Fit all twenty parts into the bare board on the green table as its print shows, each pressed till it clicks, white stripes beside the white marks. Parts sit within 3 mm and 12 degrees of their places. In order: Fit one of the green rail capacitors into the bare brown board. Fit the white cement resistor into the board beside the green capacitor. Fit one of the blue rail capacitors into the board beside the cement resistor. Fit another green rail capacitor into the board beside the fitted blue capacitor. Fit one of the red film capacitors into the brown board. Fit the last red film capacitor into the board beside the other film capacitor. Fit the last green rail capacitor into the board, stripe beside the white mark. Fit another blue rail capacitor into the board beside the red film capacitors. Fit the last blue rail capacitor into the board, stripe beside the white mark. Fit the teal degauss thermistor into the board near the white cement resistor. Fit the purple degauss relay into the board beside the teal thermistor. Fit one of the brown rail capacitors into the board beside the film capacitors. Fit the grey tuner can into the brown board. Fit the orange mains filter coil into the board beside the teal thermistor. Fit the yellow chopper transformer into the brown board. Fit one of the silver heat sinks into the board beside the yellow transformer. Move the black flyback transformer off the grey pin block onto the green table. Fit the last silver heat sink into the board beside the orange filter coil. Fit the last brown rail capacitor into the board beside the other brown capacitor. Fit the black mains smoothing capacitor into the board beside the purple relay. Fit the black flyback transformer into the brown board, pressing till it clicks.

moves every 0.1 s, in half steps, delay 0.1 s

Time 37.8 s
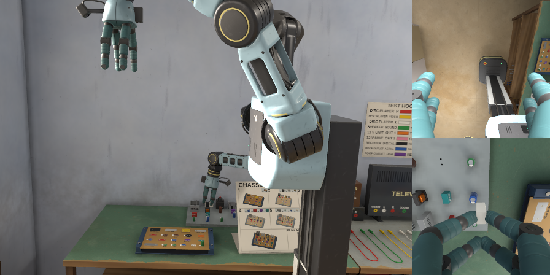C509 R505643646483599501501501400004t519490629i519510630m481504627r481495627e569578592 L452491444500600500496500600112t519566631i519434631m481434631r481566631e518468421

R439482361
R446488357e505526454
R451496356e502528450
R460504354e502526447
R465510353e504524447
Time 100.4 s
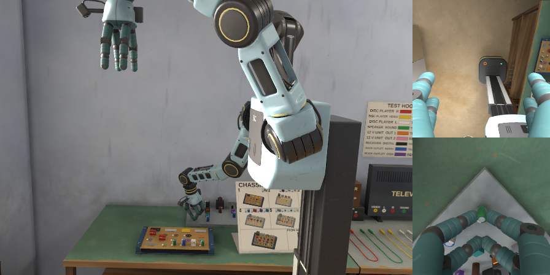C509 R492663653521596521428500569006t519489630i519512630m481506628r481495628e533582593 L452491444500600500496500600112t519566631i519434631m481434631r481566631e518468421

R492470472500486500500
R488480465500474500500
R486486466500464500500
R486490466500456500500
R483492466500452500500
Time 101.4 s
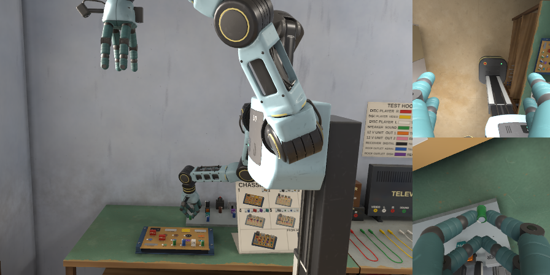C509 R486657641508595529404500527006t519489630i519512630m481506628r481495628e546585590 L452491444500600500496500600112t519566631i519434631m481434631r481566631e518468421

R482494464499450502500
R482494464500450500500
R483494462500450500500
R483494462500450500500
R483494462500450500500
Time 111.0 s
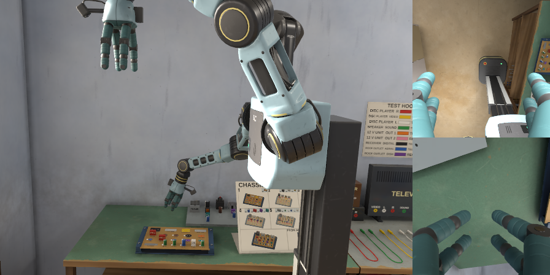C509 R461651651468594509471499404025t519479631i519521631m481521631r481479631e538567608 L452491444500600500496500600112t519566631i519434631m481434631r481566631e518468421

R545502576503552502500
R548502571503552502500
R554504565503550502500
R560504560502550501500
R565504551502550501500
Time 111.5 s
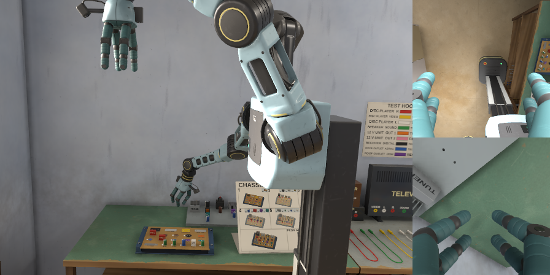C509 R469652667472594521439499421025t519479631i519521631m481521631r481479631e535567608 L452491444500600500496500600112t519566631i519434631m481434631r481566631e518468421

R571504541503550499500
R576504532504550500500
R578504522504550500500
R578504514502550501500
R579504505502550501500
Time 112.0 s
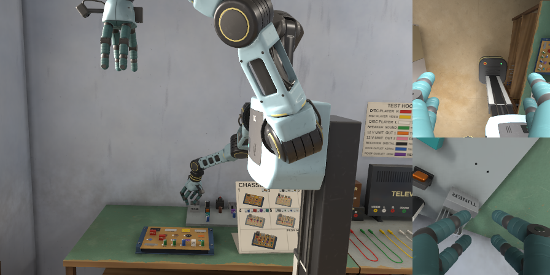C509 R483653676480593530415499447025t519479631i519521631m481521631r481479631e540566609 L452491444500600500496500600112t519566631i519434631m481434631r481566631e518468421

R578504498502550501500
R578504491503550499500
R577504485503550499500
R574504482503550499500
R573504479502550501500
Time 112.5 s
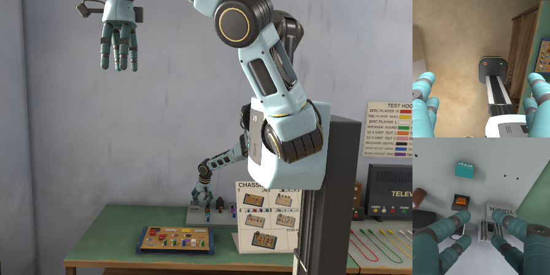C509 R499654677492593537402500479025t519479631i519521631m481521631r481479631e551565610 L452491444500600500496500600112t519566631i519434631m481434631r481566631e518468421

R571504475502550501500
R570502472502550501500
R567502470503552499500
R565502469503552499500
R565502467501552498500
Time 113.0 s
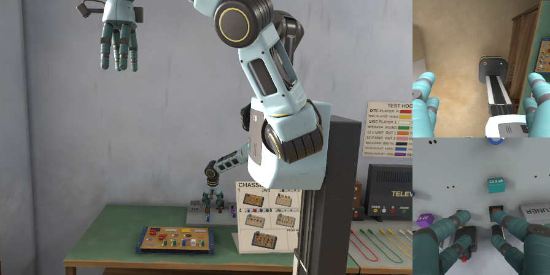C509 R513655673505592538401499514025t519479631i519521631m481521631r481479631e560564609 L452491444500600500496500600112t519566631i519434631m481434631r481566631e518468421

R563502466501550498500
R561502465501550498500
R561502465501548498500
R557502464501546498500
R550502467501544498500
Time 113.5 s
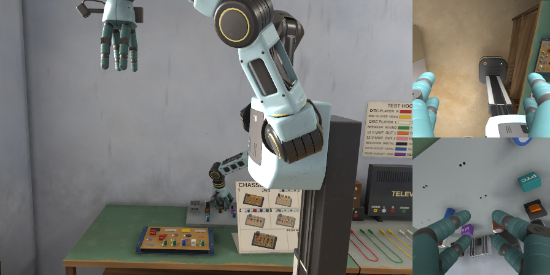C509 R526656666519592535412500547025t519479631i519521631m481521631r481479631e567566606 L452491444500600500496500600112t519566631i519434631m481434631r481566631e518468421

R541500471501538498500
R535500477501530498500
R524498484501520498500
hold
hold
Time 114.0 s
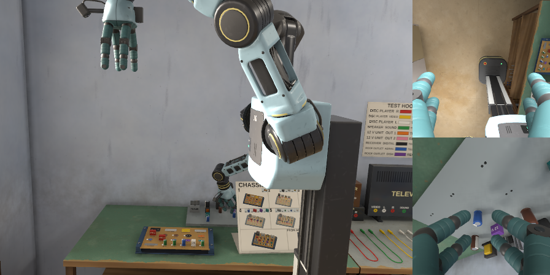C509 R534656661528591530427500568025t519479631i519521631m481521631r481479631e571567603 L452491444500600500496500600112t519566631i519434631m481434631r481566631e518468421

hold
R502498497
hold
hold
R510500506
R518502516
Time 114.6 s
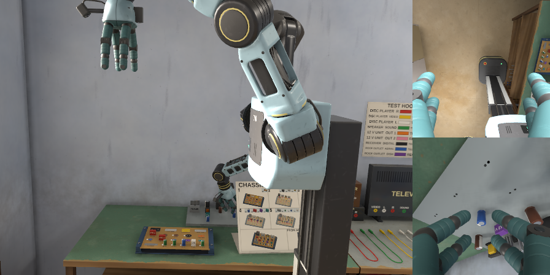C509 R535656660529591529428500569025t519479631i519521631m481521631r481479631e571567603 L452491444500600500496500600112t519566631i519434631m481434631r481566631e518468421

R530504528
R538506534
R537514532
R531524526
R520528514
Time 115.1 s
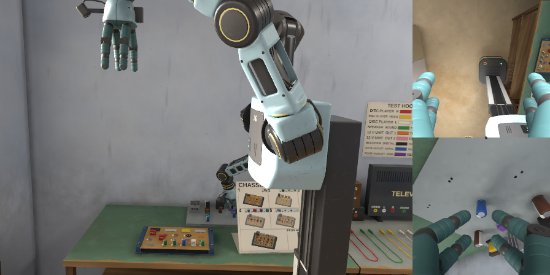C509 R541658666528591529428500569025t519479631i519521631m481521631r481479631e570567603 L452491444500600500496500600112t519566631i519434631m481434631r481566631e518468421

R512526507
hold
hold
hold
Rt500505500i500495500m500495500r500505500
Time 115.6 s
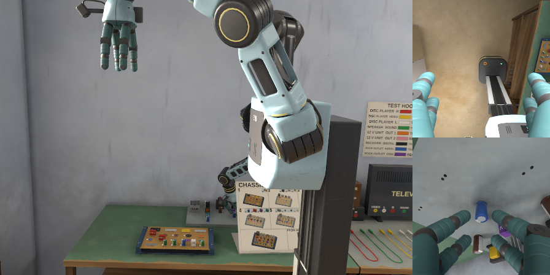C509 R542662668529591529428500569025t519479631i519521631m481521631r481479631e567569603 L452491444500600500496500600112t519566631i519434631m481434631r481566631e518468421

hold
Rt500505500i500495500m500495500r500505500
Rt500503499i500497499m500497499r500504499
Rt500510497i500486495m500486495r500514495
Rt500504498i500495498m500495498r500505498
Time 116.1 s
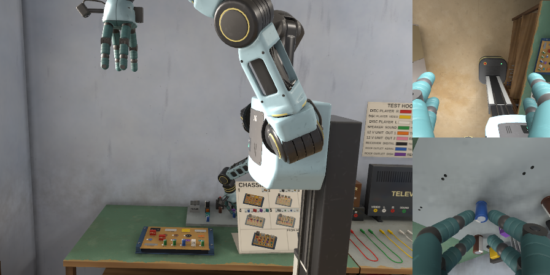C509 R543662668529591529428500569014t519485631i519516631m481515631r481485631e567569603 L452491444500600500496500600112t519566631i519434631m481434631r481566631e518468421

Rt500509497i500486495m500487495r500513495
Rt500515493i500477489m500483491r500517491
Rt500517492i500474486m500481489r500519489
Rt500520490i500470483m500479487r500521487
Ri500469482m500479487r500522487
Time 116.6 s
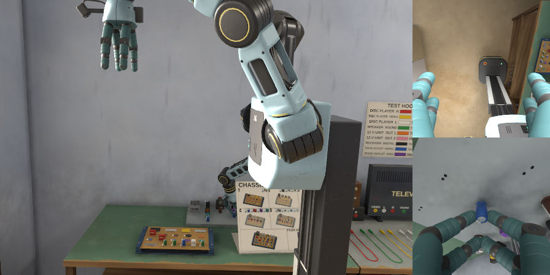C509 R543662668528591529428500569009t519488630i519513630m481505627r481495627e567569603 L452491444500600500496500600112t519566631i519434631m481434631r481566631e518468421

Rt500520490i500468481m500478486r500522486
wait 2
R501486498
R497472498
R474464501502494501500
R447466503500486500500
R420472505500472500500
R402474504500462500500
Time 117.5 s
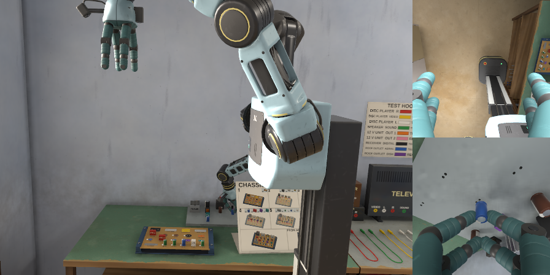C509 R539658668528591530426500567009t519488630i519513630m481505627r481495627e568567604 L453491444500600500496500600112t519566631i519434631m481434631r481566631e518468421

R395478500500454500500
R392478498500450500500
R395480492499450502500
R397480489499448502500
R401480487499448502500
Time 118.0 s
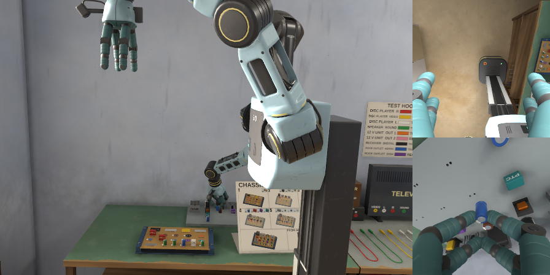C509 R518654668518591537409501542009t519488630i519513630m481505627r481495627e562566607 L452491444500600500496500600112t519566631i519434631m481434631r481566631e518468421

R404482482500448500500
R407482479502448501500
R411484474501448503500
R415484470499450502500
R417484466499450502500
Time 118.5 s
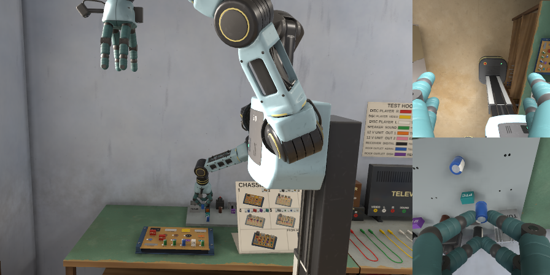C509 R498650665503591541400500507009t519488630i519513630m481505627r481495627e556565609 L452491444500600500496500600112t519566631i519434631m481434631r481566631e518468421

R422486462500448500500
R425486462500448500500
R428488457500448500500
R432488454499448502500
R434488451499448502500
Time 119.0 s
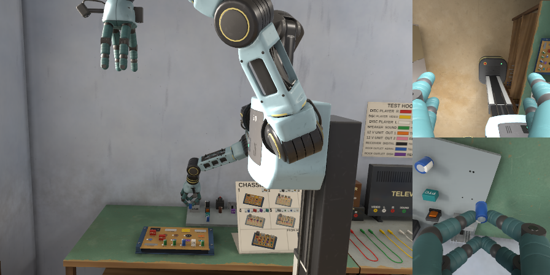C509 R481648657489591539404501472009t519488630i519513630m481505627r481495627e552564610 L452491444500600500496500600112t519566631i519434631m481434631r481566631e518468421

R439488449499448502500
R443490447500448500500
R445490444500448500500
R450492444500448500500
R452492441499448502500
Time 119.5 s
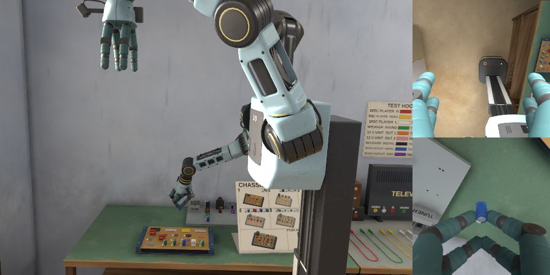C509 R469646648477591534419500442009t519488630i519513630m481505627r481495627e549563611 L452491444500600500496500600112t519566631i519434631m481434631r481566631e518468421

R456494441499450502500
R459494440499450502500
R463494438500448500500
R466494437500448500500
R468496436500448500500
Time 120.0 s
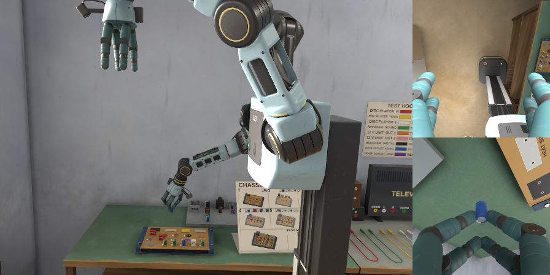C509 R459645635465591522447500415009t519488630i519513630m481505627r481495627e546561612 L452491444500600500496500600112t519566631i519434631m481434631r481566631e518468421

R468496436499448502500
R473498437500448500500
R476498436500448500500
R478498435500448500500
R480500436498448499500
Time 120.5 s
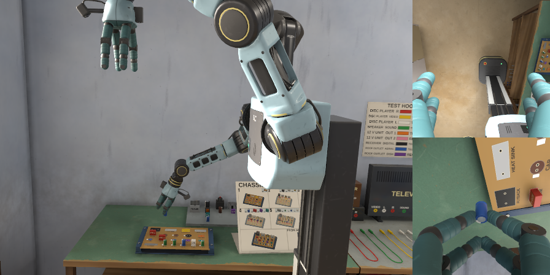C509 R452645622460591508481501402009t519488630i519513630m481505627r481495627e543561613 L452491444500600500496500600112t519566631i519434631m481434631r481566631e518468421

R482500438497448501500
R483502436497448501500
R484504437499448502500
R487504436500448500500
R489506437500448500500
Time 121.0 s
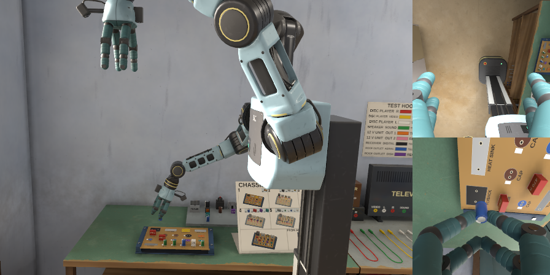C509 R448646609460591493517500401009t519488630i519513630m481505627r481495627e540562611 L452491444500600500496500600112t519566631i519434631m481434631r481566631e518468421

R491506438500450500500
R492510439500450500500
R493512442500450500500
R494514448500452500500
R497514454499458502500
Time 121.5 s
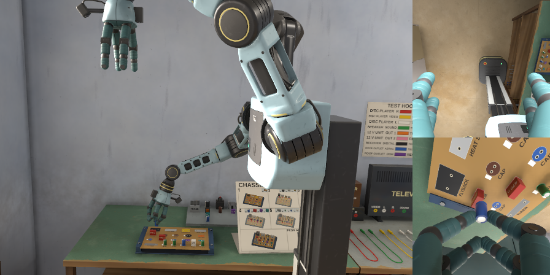C509 R446648596465591480550500414009t519488630i519513630m481505627r481495627e536566609 L452491444500600500496500600112t519566631i519434631m481434631r481566631e518468421

R498514464499466502500
R500514472500472500500
hold
hold
hold
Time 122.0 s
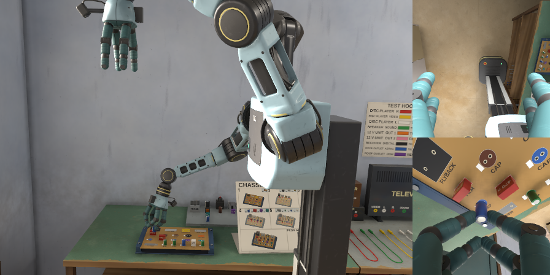C509 R446651589471591472570500428009t519488630i519513630m481505627r481495627e532569606 L452491444500600500496500600112t519566631i519434631m481434631r481566631e518468421

hold
hold
R494500491
R486502485
R482510480
R482516480
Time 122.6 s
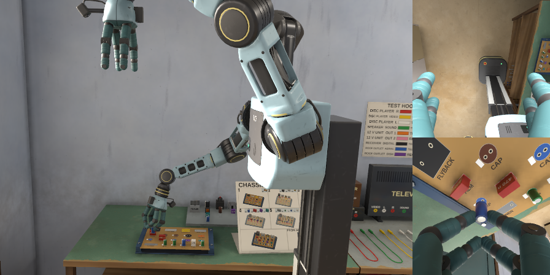C509 R445652588471591471570500429009t519488630i519513630m481505627r481495627e531570605 L452491444500600500496500600112t519566631i519434631m481434631r481566631e518468421

R489520484
R495520490500500500500
hold
R501506498
hold
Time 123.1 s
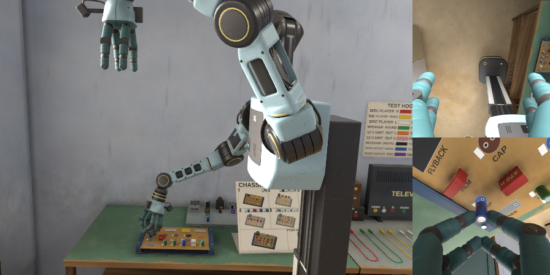C509 R442656585472591471570500429009t519488630i519513630m481505627r481495627e528573601 L452491444500600500496500600112t519566631i519434631m481434631r481566631e518468421

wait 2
R501500498
R501504498
R503506499
R503508499
R503508499
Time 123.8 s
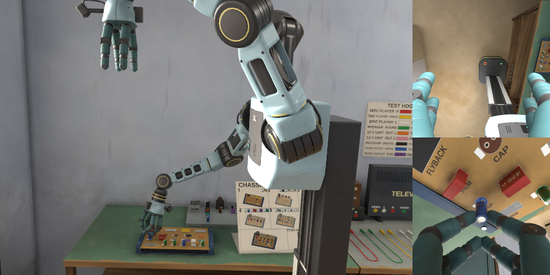C509 R442657585471591471570500429009t519488630i519513630m481505627r481495627e527573601 L452491444500600500496500600112t519566631i519434631m481434631r481566631e518468421

R501510498
R501512498
R502514501
R502514501
R502514501
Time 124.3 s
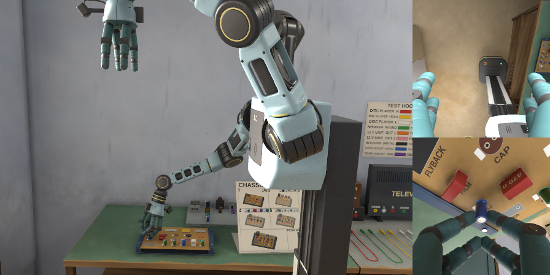C509 R442658585471591471570500429009t518488630i519513630m481505627r481495627e527574600 L453491444500600500496500600112t519566631i519434631m481434631r481566631e518468421

R503514499
hold
hold
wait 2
R503504499
R503500499t500515493i500475486m500483490r500517490
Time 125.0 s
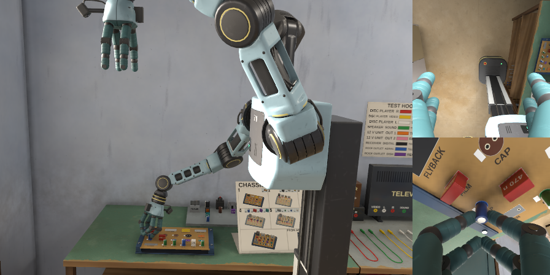C509 R442658585471592472570500429009t518488630i519513630m481505627r481495627e526574599 L453491444500600500496500600112t519566631i519434631m481434631r481566631e518468421

R503498499t500505498i500491496m500494497r500506497
Rt500499500i500501500m500501500r500499500
R503496499t500497500i500503500m500503500r500497500
R503494499t500496500i500503500m500504500r500496500
R501482498
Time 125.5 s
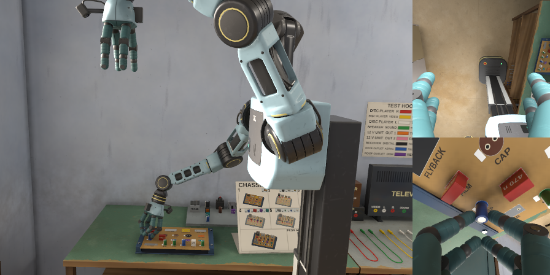C509 R442658585472591471570500429014t518485630i519516630m481508627r481492628e527574600 L452491444500600500496500600112t519566631i519434631m481434631r481566631e518468421

R503470502t500499500
R514462520500504500500t500499501i500501501m500506502r500494502
R528464543500510500500t500497501i500503501m500509503r500491503
R546472570500520500500t500496501m500509503r500491503
R562482591500530500500i500503500m500507502r500493502
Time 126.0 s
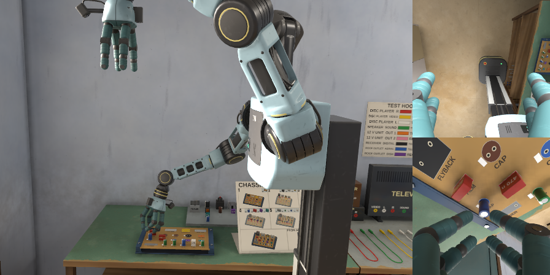C509 R444653590471591472568500427021t518482631i519519631m481515629r481485630e530571603 L452491444500600500496500600112t519566631i519434631m481434631r481566631e518468421

R573492603500536500500
R582498608500540500500
R589502608500540500500
R594502604500538500500
R598504601500536500500
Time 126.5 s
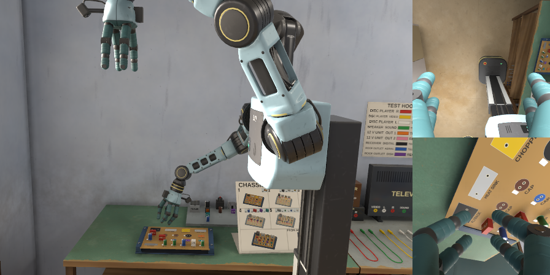C509 R459652611464591480547500412025t518479631i519521631m481520631r481480631e542562612 L452491444500600500496500600112t519566631i519434631m481434631r481566631e518468421

R603506597502534501500
R607508593502534501500
R613510587502532501500
R616510582501530498500
R619510577501528498500
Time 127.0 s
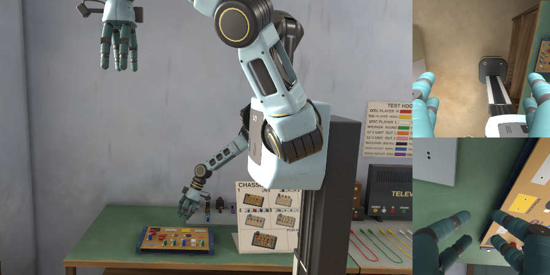C509 R479653631460591489525500403025t518479631i519521631m481520631r481480631e553553616 L452491444500600500496500600112t519566631i519434631m481434631r481566631e518468421

R623510572501526498500
R621510566502526501500
R616508556502522501500e572524462
R603508546502520501500e566532456
R585506533501514498500e552536457
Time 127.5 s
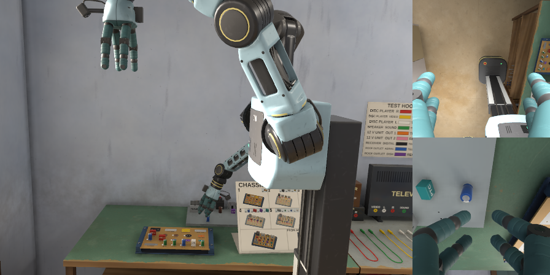C509 R502655646459591496508500400025t518479631i519521631m481520631r481480631e568554612 L452491444500600500496500600112t519566631i519434631m481434631r481566631e518468421

R567504524501510498500e538532464
R541502513500506500500
R522500506
hold
hold
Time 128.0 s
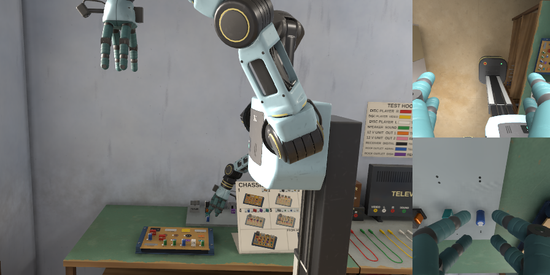C509 R513656650459591499502500400025t518479631i519521631m481520631r481480631e576559605 L452491444500600500496500600112t519566631i519434631m481434631r481566631e518468421

hold
R489500498
R478500498
R461504500
R449506500
R452516499
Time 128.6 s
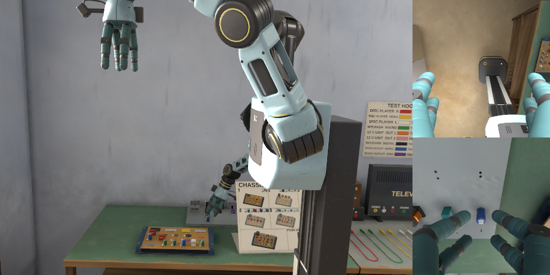C509 R510657650459591499502500400025t518479631i519521631m481520631r481480631e574560606 L453491444500600500496500600112t519566631i519434631m481434631r481566631e518468421

R461522500
R476526497
R488524497
R498516496
R501508498
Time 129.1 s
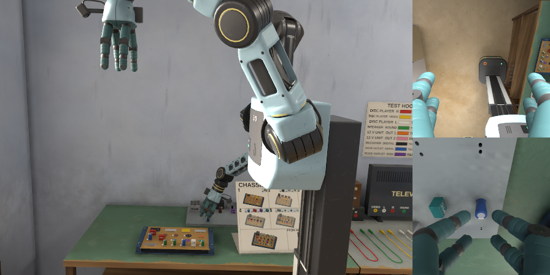C509 R502661650459591499502500400025t518479631i519521631m481520631r481480631e567564607 L452491444500600500496500600112t519566631i519434631m481434631r481566631e518468421

hold
Rt500505500i500495500m500496500r500505500
hold
Rt500505500m500496500r500505500
Rt500501500m500498500r500501500
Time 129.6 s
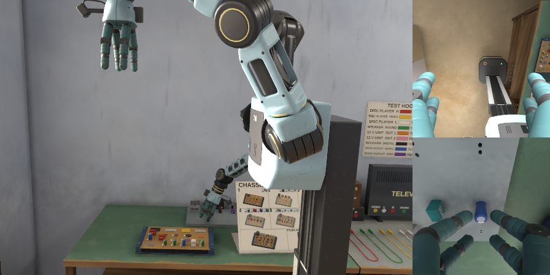C509 R502662650459591499502500400019t518483631i519518631m481518631r481483631e566565606 L452491444500600500496500600112t519566631i519434631m481434631r481566631e518468421

Rt500506498i500491497m500491497r500509497
Rt500502500i500497500m500497500r500502500
Rt500508497i500489496m500490496r500511496
Rt500514494i500479490m500482491r500519491
Rt500520490i500471483m500475485r500526484
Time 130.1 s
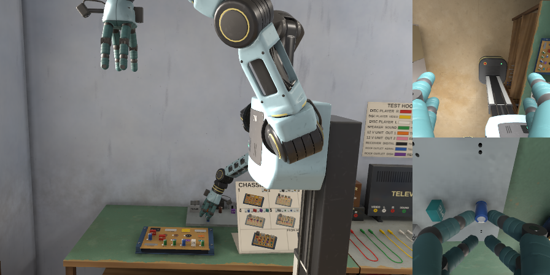C509 R502662650459591499502500400012t518486631i519515631m481511629r481489630e566565606 L452491444500600500496500600112t519566631i519434631m481434631r481566631e518468421

Rt500520490i500470482m500478487r500522486
Rt500521489i500469481m500478486r500523485
hold
hold
R503486499t501520490
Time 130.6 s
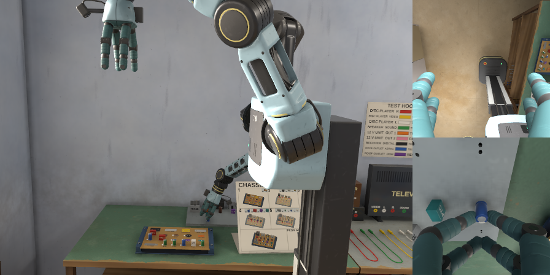C509 R502662650459591499502500400009t518488630i519513630m481506627r481495627e566565606 L452491444500600500496500600112t519566631i519434631m481434631r481566631e518468421

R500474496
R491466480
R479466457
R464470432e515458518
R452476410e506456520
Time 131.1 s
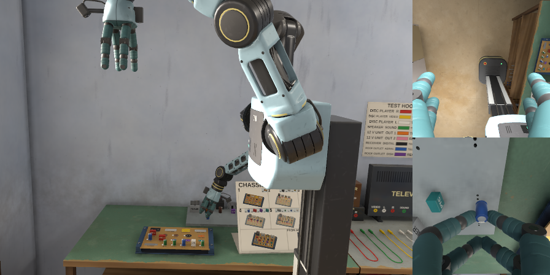C509 R501658648459591499502500400009t519488630i519513630m481506627r481495627e569562607 L452491444500600500496500600112t519566631i519434631m481434631r481566631e518468421

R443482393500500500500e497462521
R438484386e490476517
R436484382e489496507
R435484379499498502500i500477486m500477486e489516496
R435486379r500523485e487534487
